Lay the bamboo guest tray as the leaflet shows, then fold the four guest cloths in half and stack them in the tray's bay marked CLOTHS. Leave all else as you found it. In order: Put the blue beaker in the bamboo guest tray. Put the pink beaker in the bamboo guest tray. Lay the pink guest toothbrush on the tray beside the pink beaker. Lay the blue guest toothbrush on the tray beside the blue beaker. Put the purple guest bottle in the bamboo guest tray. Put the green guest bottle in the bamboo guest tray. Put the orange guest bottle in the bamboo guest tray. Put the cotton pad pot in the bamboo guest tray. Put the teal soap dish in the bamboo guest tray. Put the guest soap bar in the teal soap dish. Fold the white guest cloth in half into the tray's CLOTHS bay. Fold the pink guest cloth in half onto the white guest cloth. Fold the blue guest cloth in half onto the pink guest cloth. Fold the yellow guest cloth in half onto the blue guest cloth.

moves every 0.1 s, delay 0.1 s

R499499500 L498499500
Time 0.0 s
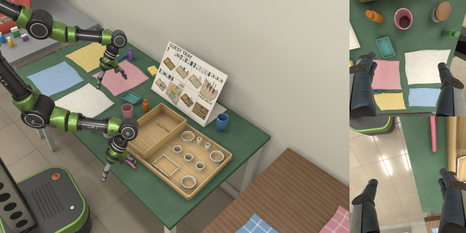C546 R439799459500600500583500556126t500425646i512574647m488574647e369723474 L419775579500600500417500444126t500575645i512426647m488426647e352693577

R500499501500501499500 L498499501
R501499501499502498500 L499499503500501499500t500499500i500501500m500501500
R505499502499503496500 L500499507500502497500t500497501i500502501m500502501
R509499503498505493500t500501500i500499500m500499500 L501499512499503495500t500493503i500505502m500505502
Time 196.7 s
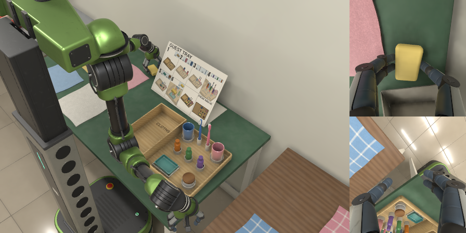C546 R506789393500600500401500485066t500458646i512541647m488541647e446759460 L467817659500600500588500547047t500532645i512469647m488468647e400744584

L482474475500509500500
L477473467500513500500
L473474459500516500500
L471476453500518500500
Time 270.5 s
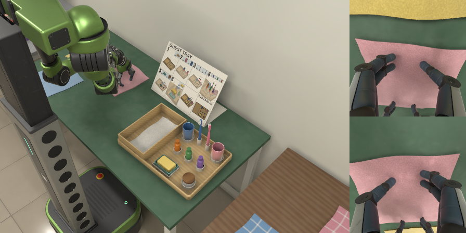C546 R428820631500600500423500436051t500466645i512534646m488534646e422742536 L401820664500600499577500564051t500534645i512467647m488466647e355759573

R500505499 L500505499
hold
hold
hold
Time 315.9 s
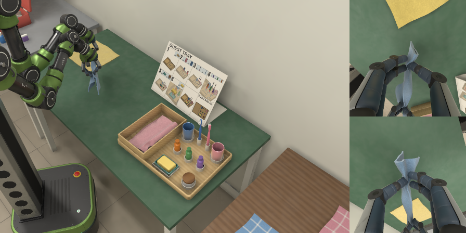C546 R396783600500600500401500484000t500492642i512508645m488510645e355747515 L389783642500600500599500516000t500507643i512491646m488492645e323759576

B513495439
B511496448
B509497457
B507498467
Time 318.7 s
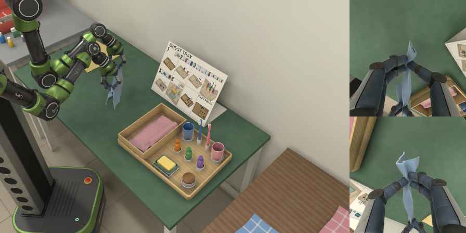C546 R419783576500600500400500507000t500492642i512508645m488510645e360747504 L422783618500600500600500492000t500507643i512491646m488492645e341759571

R503502482500509500500 L516501481500509500500
R505503476500512500500 L523502474500512500500
R506504471500515500500 L528503468500514499500
R508504468500516500500 L531504463500516499500
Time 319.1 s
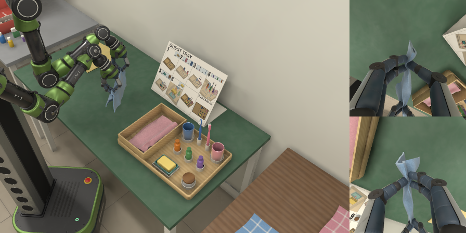C546 R420784571500600500402500518000t500492642i512508645m488510645e359748502 L428783612500600500598500482000t500507643i512491646m488492645e342759572

R508504467500517500500 L533504460500517499500
R509504467500518500500 L534504459500518500500
R509505467500518500500 L534504458500518500500
R509505468500518500500 L533505458500519500500
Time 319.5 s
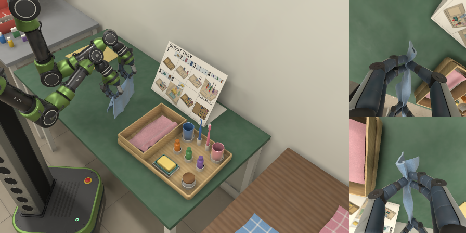C546 R423785560500600501407499536000t500492642i512508645m488510645e359750498 L439785600500600501593500464000t500507643i512491646m488493645e346759574

R509505468499518500500i500491497 L533505457499518499500
R510505469499518500500 L533504457499518499500
R511505470499517500500 L532504457499517499500
R512505472500515499500t500510496m500491497 L530504459500515500500
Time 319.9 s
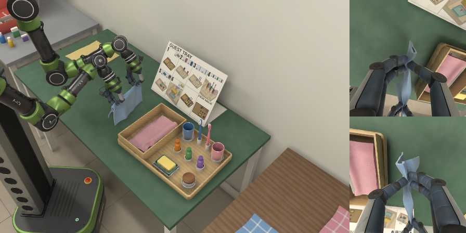C546 R427787549500600501417500556000t500492643i512508645m488510645e360751493 L451787584500600500583500444000t500507643i512491646m488493645e356759576

R513505473500513500500 L529505463500513500500
R515505475500510500500 L527505467500510499500
R516505477500507500500i500491496m500490496 L525505471500507499500
R518506479 L523505475500505499500
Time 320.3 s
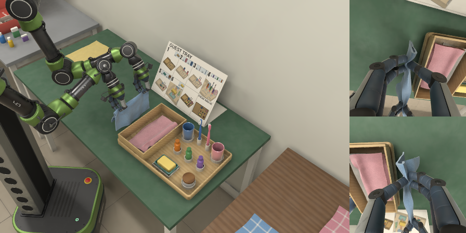C546 R432789541500600501425499566000t500492643i512508645m488510646e361752491 L460789573500600500575500434000t500507643i512491646m488493645e364757576

R518506480500503499500 L522506477
R518506481 L521506479
R517506481499502500500t500511495 L519506481499501500500
R516506483 L517506482
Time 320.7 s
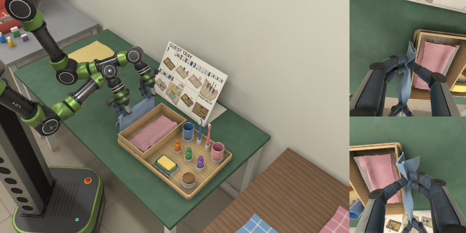C546 R438792535500600501427500568000t500492643i512508645m488510646e363752489 L467791566500600500573500432000t500507643i512491646m488493645e370756574

R516506484 L516505484500501499500
R514506485 L515505485500501499500
R514505485 L515505485
R513505485 L514506486
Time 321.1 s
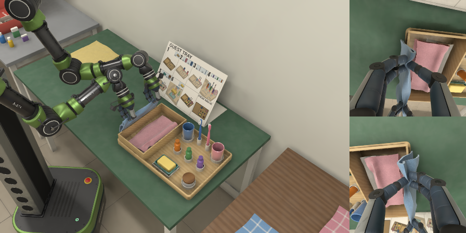C546 R444794530500600500427500569000t500493643i512508645m488510646e365751488 L473793561500600500573500431000t500507643i512491646m488493645e374754573

R513506485 L514506486
R513506486 L513505487
R512506487 L513505487
R511505488 L511505488
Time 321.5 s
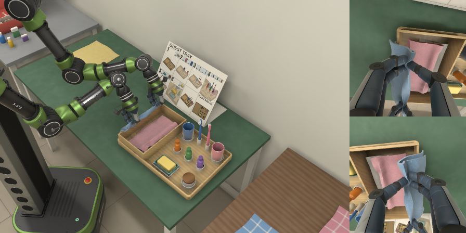C546 R448796526500600500427500569000t500493643i512508645m488510646e367751486 L477796556500600500572500431000t500507643i512491646m488493645e378753572

R509504489 L510504490
R507503492 L507502492
R504502494 L504501495
L502500497
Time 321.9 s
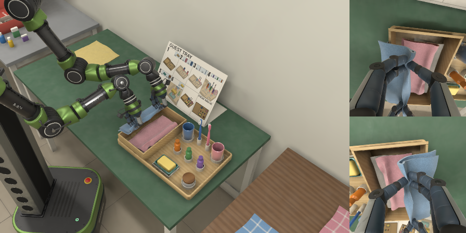C546 R451797523500600500427500569000t500493643i512508645m488510646e368751486 L480797554500600500572500431000t500507643i512491646m488493645e381752571

hold
hold
R499499499
hold
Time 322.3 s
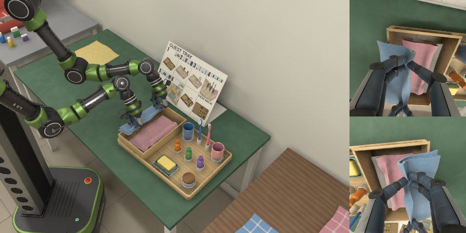C546 R451797523500600500427500568000t500493643i512508645m488510646e368751486 L480797553501600500572499431000t500507643i512491646m488493645e381752571

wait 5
R500500499 L500500499
R501502498 L501502498
R503505496 L503504496
R505507495 L505507495
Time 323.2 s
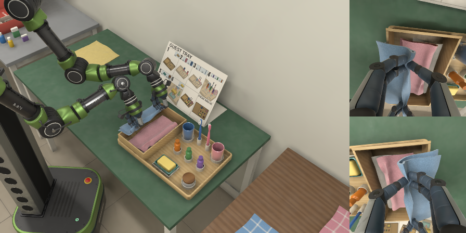C546 R452798522500600500427500568000t500493643i512508645m488510646e368751486 L481798553501600500572499431000t500507643i512491646m488493645e382752571

R507509493 L507509494
R508511493 L508511494
R508512492 L509511493
R508511492 L509511493
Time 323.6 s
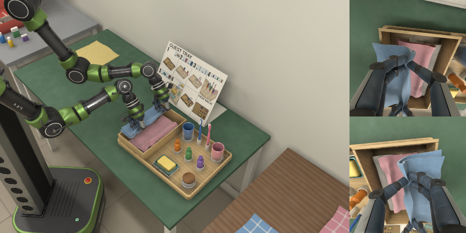C546 R455802520500600500427500568000t500493643i512508645m488510646e370751485 L484802551500600500572500431000t500507643i512491646m488493645e384750570

R508510491 L509510492
R508509491 L508509492
R508509491 L508508491
R508509491 L508508491
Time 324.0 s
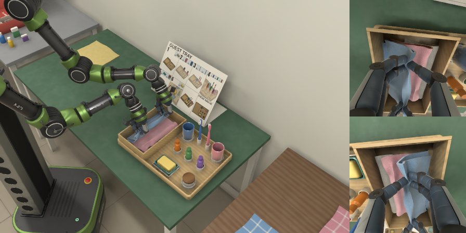C546 R458805518500600500427500568000t500493643i512508645m488510646e371750485 L487805548500600500572500431000t500507643i512491646m488493645e387749569

R508508491 L508508491
R508508491 L508507492
R508507491 L509506492
R507506491 L508506492
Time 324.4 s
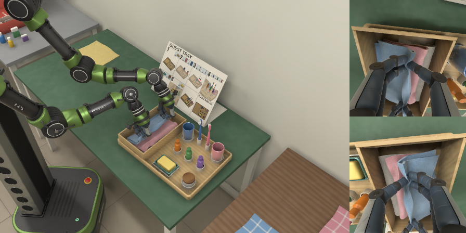C546 R461808515500600500427500569000t500493643i512508645m488510646e373749484 L490808546500600500572500431000t500507643i512491646m488493645e390747568

R507505491 L507506492
R507504491 L507504492
R507504492 L507503493
R506503493 L506503493
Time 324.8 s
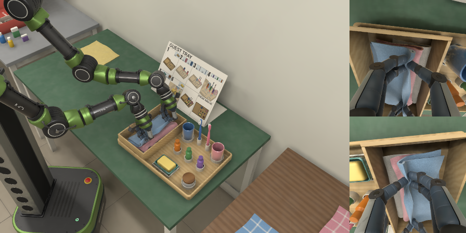C546 R463810512500600500427500568000t500493643i512508645m488510646e374749484 L492810543500600500572500431000t500507643i512491646m488493645e393745567

R504502495 L505501495
R502501496 L503501496
hold
hold
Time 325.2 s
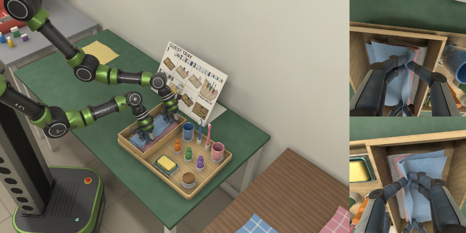C546 R465811511500600500427500568000t500493643i512508645m488510646e375749484 L494811542501600500572500431000t500507643i512491646m488493645e395744566

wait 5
R499499499t500510495
Rt500507497i500494497m500493497 L499498500t500494498i500507497m500505498
Rt500498501i500501500m500499500 L500498499t500502501i500500499m500498500
R500499498t500493502i500506501m500504501 Lt500508503i500495501m500494502
R500498498t500492502i500506501m500504501 L500498499t500508502i500494501m500493501
Rt500493502i500505501m500504501 Lt500508502m500494501
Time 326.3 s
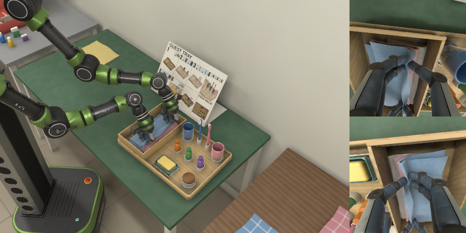C546 R465811511500600500427500569007t500488644i512512646m488512646e375749483 L494810542501600500572499431006t500512645i512489646m488489646e395744566

Rt500494501i500505500m500504500 Li500495500m500495500
Rt500497500i500503500 L499498499t500503500i500497500
R500498500t500497500i500504500m500504500 L499498499t500503500i500496500m500496500
R500497499t500498500 L500497499
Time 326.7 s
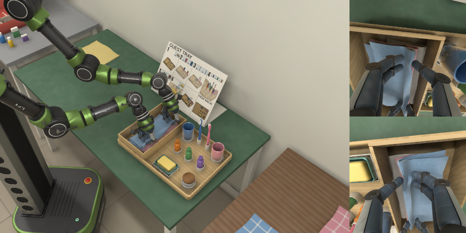C546 R465810511500600500427500569017t500482646i512516646m488516647e375749483 L494810541501600500572499431017t500518646i512484646m488484647e396744566

R500496499t500496500i500504500m500504500 L500496499t500504500i500496500m500496500
R500495499t500497500 L500495499
R500495499t500496500i500503500m500504500 L500494499t500504500i500496500m500497500
R500494498 L500493499
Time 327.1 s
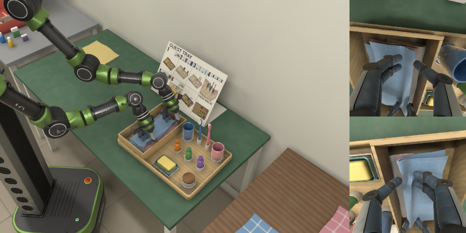C546 R466809511500600500427500569025t500478645i512521647m488520647e375748483 L494809541501600500572499431025t500522646i512480646m488479647e396744566

R500493498t500497500i500503500m500503500 L500493499t500503500i500497500m500497500
R499491499 L499491499
R499488499t500497500i500504500m500503500 L499488499t500503500i500497500m500496500
R499486500 L499485499
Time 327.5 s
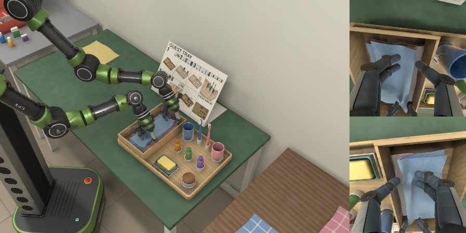C546 R466807510500600500427500569032t500475646i512524647m488524647e375748483 L495807541501600500572499431032t500525646i512476647m488476647e396744566

R499484500t500497500i500504500m500504500 L499483499t500503500i500496500m500496500
R497483501i500502500 L497483501m500498500
R495482503t500496500i500503500m500504500 L495482503t500503500i500496500m500497500
R491482507t500497500 L491482507t500503500
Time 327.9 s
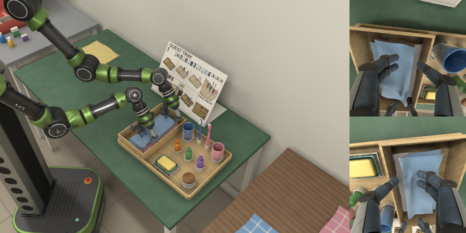C546 R466802510500600500427500569039t500472646i512527647m488527647e375749483 L495802541501600500572499431038t500528646i512473647m488473647e395744566

R488482510t500496500i500504500m500503500 L487482510t500504500i500497500m500497500
R485482512 L485482512m500497500
R485483512t500498500i500503500m500502500 L485483513t500503500i500498500m500497500
R487486510m500502500 L488486511i500498500
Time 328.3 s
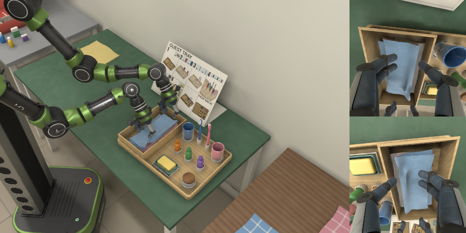C546 R462796514500600500427500569046t500468646i512531647m488530647e373749484 L491796544501600500572499431045t500532646i512470647m488470647e391747568

R491490508 L491489508t500501500
R494494504
hold
R498498500
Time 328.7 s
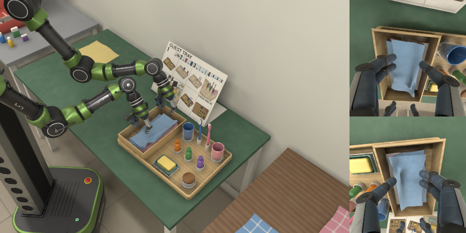C546 R459793516500600500427500569048t500467646i512532647m488532647e372749485 L488793547501600500572499431048t500533646i512468647m488468647e389748569

hold
hold
R499499502501499500500 L497499503500499500500
R500499505501497500500 L496498507500497500500
R500498510500495500500 L493498515500495500500
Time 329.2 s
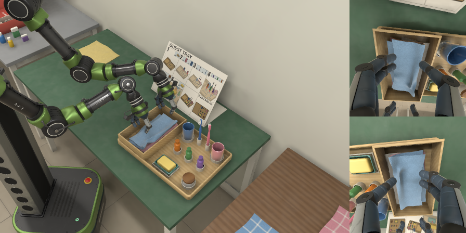C546 R459793517500600500427500568048t500467646i512532647m488532647e372749485 L488793548501600500573499431048t500533646i512468647m488468647e389748569

R500498516500492499500t500499500 L491497523500492500500
R500497523500489499500 L487497532500489500500
R500496529500486500500 L484497540500486500500
R501496533500484500500 L482496546500484500500
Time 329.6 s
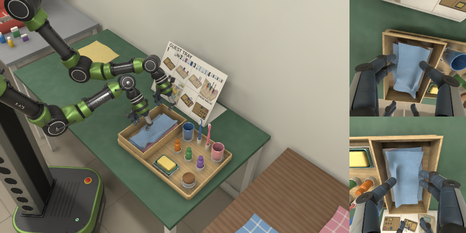C546 R460793522500600500421500561048t500467646i512532647m488532647e373748487 L485792556501600500579499439048t500533646i512468647m488468647e384750572

R502496536500483500500i500501500m500501500 L480496550501483500500t500501500i500499500m500499500
R502496537501483500500 L480496549501483500500
R502496536501484500500 L480496547501484500500
R502496532501486499500 L482496540500485500500
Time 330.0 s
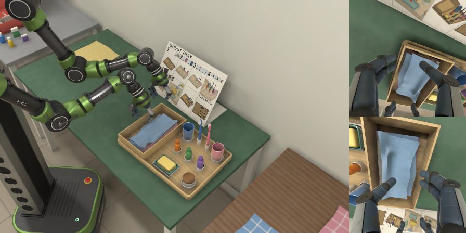C546 R461792534500600500411500545049t500467646i512533647m488533647e375746492 L480791572501600500589499455049t500534646i512468647m488468647e378753576

R501497526500488499500 L485497533500488500500
R500497519500491500500 L489498524500491501500
R500498513500494500500 L492498516501494501500
hold
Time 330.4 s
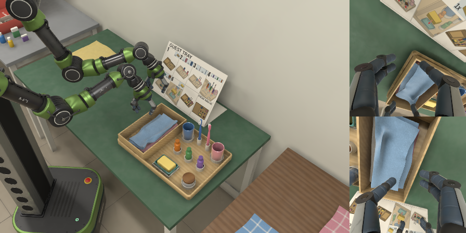C546 R461791542500600500406500534049t500467646i512533647m488533647e377744495 L476791582501600500594499466050t500534646i512467647m488467647e375754577

R500499502501498500500
L498499501500499500500
hold
hold
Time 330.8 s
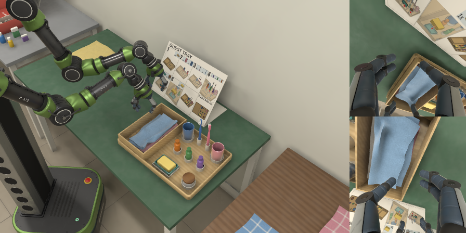C546 R462791544500600500405500531049t500467646i512533647m488533647e377744496 L475791584500600500595500469050t500534646i512467647m488467647e374754578

L499499499
B500500502
B501501508
B503502517
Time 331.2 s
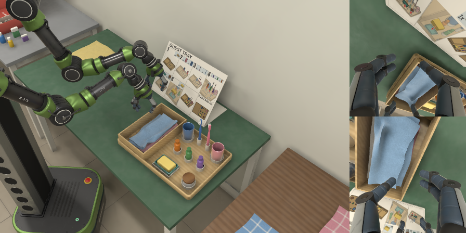C546 R462791544500600501405500531049t500467646i512533647m488533647e377744496 L475791584500600500595500469050t500534646i512467647m488467647e374754578

R499499500 B505504526
B507505534
B508506542
B509506550
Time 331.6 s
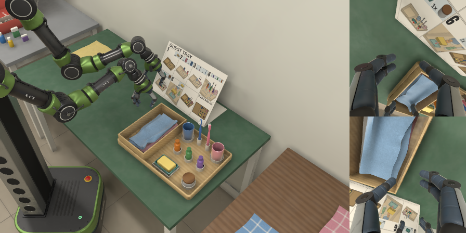C546 R461791559500600501402500522049t500467646i512533647m488533647e383744504 L471790600500600500598500478050t500534646i512467647m488467647e370754585

B510507557
B512509563
B513510568
B513510572
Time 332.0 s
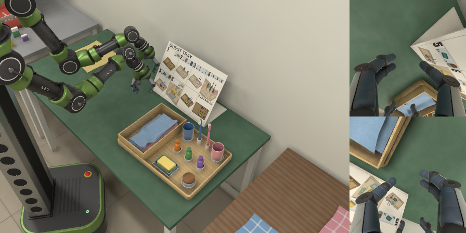C546 R457791587500600501400500504049t500467646i512533647m488533647e390744520 L458790629500600500600500496050t500534646i512467647m488467647e362754597

B513510575
B514511578
B514511580
B514511580
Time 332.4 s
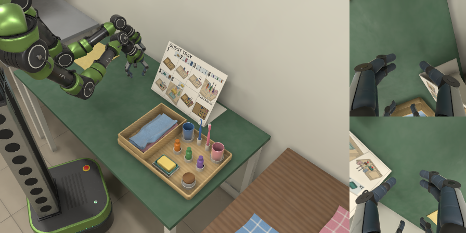C546 R444791622499600500402499480049t500467646i512533647m488533647e394744541 L435790663500600500598500520050t500534646i512467647m488467647e349754610

B514511580
B514511578
B514511575
B513510572
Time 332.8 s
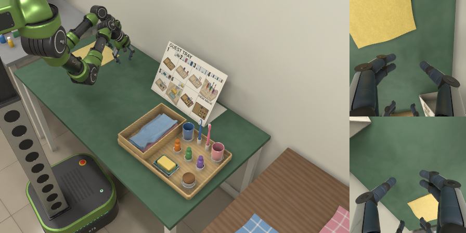C546 R422791653499600500410499457049t500467646i512533647m488533647e393744563 L404791691500600500590500543050t500534646i512467647m488467647e333754619

B512509568
B511509562
B510508556
B509506549
